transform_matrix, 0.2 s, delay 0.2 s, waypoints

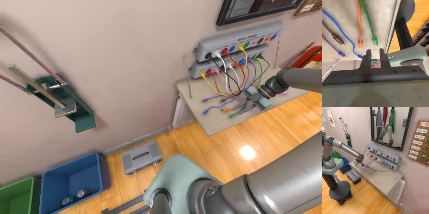R 472 50 937, -50 29 -82, -50 -87 -1, 21. Camera -12 190 1476, 42 31 -85, 59 -81 0
matrix: 0.710 -0.501 -0.496 0.472 -0.407 -0.866 0.292 0.050 -0.575 -0.005 -0.818 0.937; gripper: 0.021

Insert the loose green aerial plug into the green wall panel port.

matrix: 0.706 -0.509 -0.492 0.463 -0.414 -0.861 0.297 0.056 -0.574 -0.006 -0.819 0.914
